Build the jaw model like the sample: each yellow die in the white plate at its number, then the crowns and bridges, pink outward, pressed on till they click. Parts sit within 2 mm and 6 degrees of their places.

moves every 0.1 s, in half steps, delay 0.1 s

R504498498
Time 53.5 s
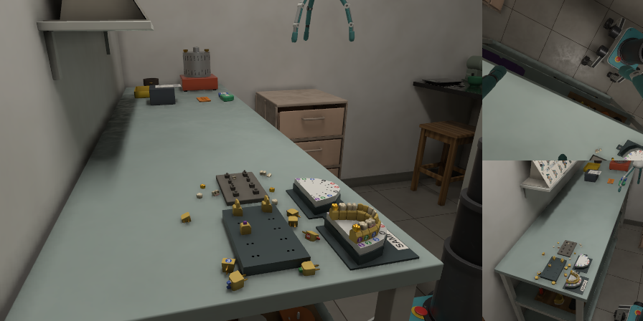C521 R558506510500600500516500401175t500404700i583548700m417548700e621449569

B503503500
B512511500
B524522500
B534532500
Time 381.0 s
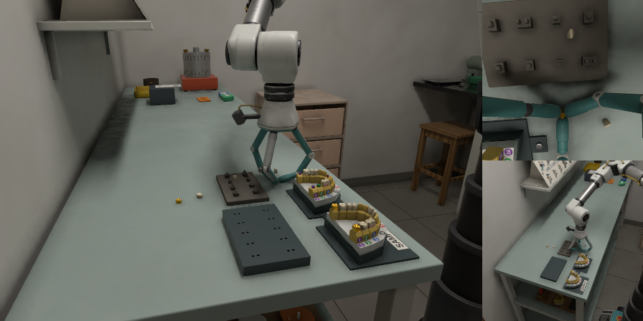C521 R520584415500600500536500593006t500491666i508504667m491505667e531466491

R501488498
R501480498
R504476498
R504470498
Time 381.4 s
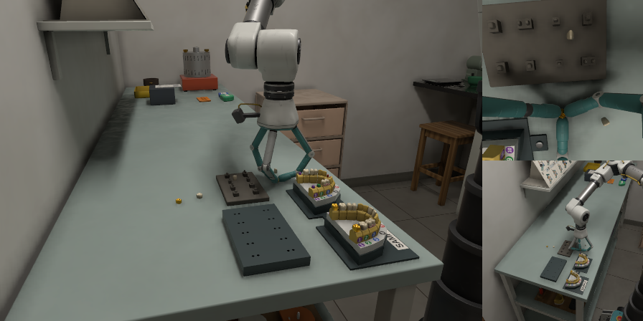C521 R520582415500600500536500593006t500491666i508504667m491505667e531466491

R504466498
R503472499
hold
hold
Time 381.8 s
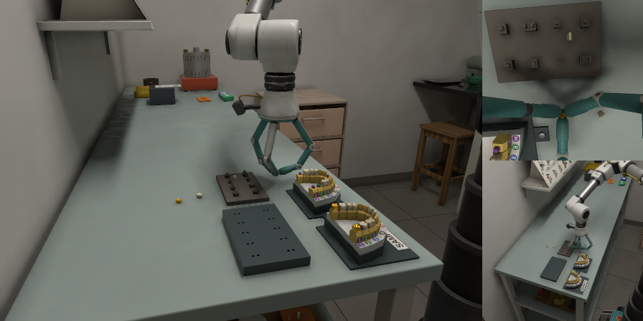C521 R520578415500600500536500593006t500491666i508504667m491505667e532464492

hold
hold
R503480495500506500500
R506464490500514500500
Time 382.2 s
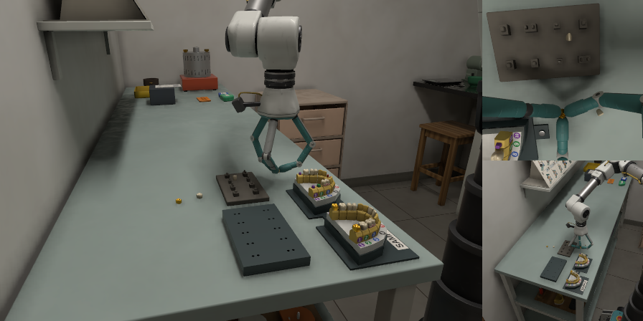C521 R520577415500600500536500593006t500491666i508504667m491505667e532463493

R511450481500534500500
R519448471500554500500
R526452459502576501500e490472473
R530460451502594501500e484474463
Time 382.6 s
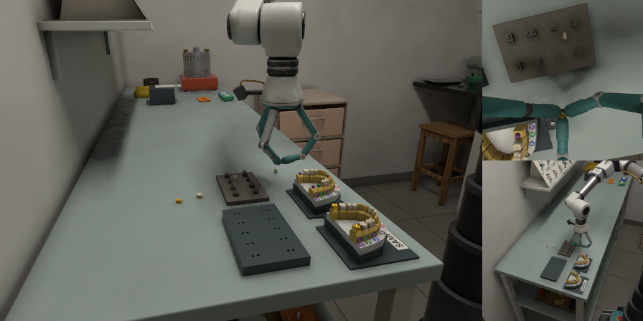C521 R522571412500600500553500585006t500491666i508504667m491505667e532461492

R533470445502606501500e480480454
R534480444502610501500e479488451
R533492450502602501500
R530500455502588501500
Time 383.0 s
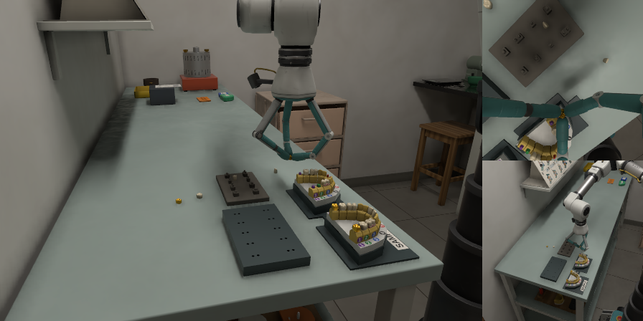C521 R526566405500600501589500546006t500491666i508504667m491505667e529457485

R523506464502568501500
R517510475502550501500
R512510484500532500500
hold
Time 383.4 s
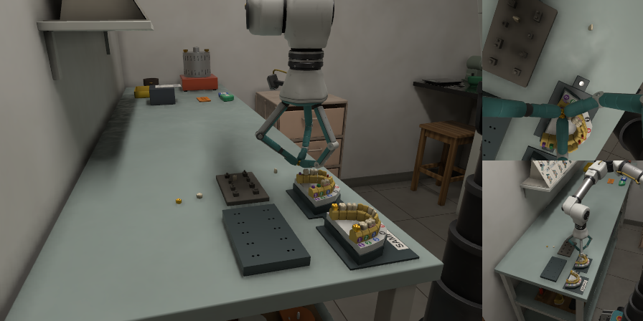C521 R530567400500600502599500511006t500491666i508504667m491505667e526458479

hold
hold
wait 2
R501502498
R501506498
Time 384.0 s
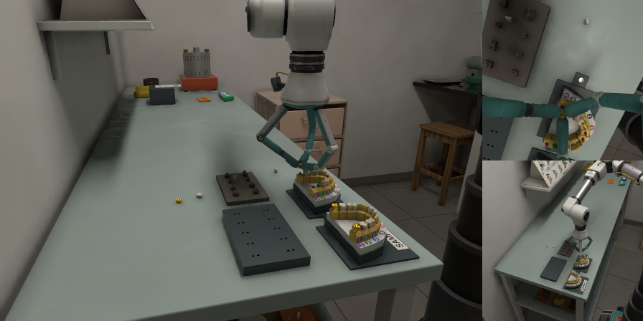C521 R530568399500600502600500506006t500491666i508504667m491505667e526459478

R501510498502500501500
R501510498
R503508499
hold
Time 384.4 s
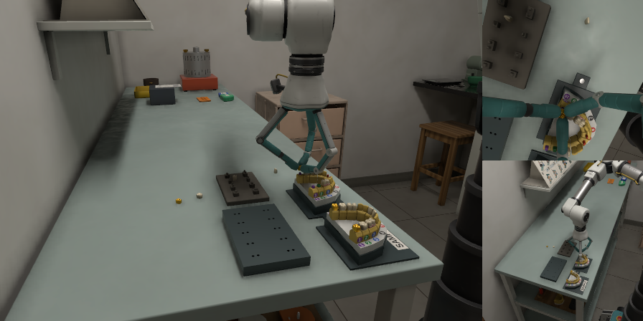C521 R530570399500600502600500506006t500491666i508504667m491505667e526459477

R503502499
hold
Rt500502500i495499498m505497497
hold
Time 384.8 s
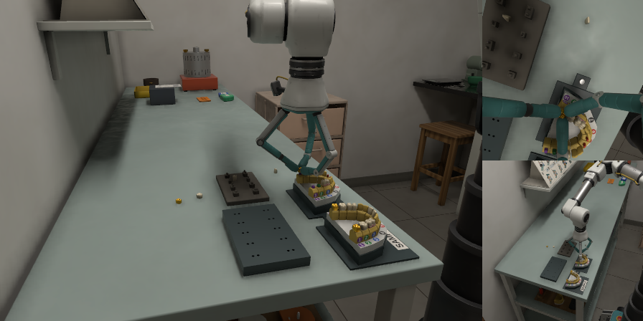C521 R530570399500600503600500506006t500491666i508504667m491505667e526460477

hold
Rt500501499i498499499m503499498
Rt500500499i500499500m501500500
Rt500499499i501500500m499501500
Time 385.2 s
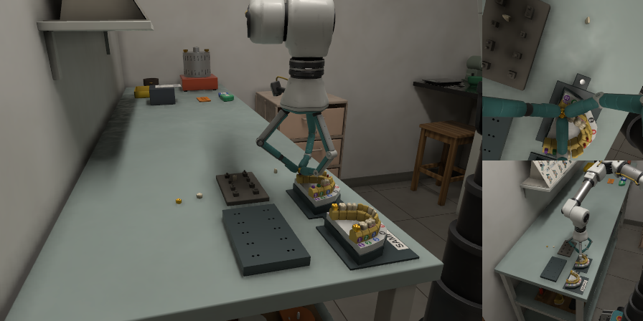C521 R530570399500600503600500506007t500491667i508505667m491505667e525460477

Rt500498500i502501500m498501500
Rt500498500i502501500m498501500
Rt500497500i503502500m498501500
Rt500496500i504502500m497502500
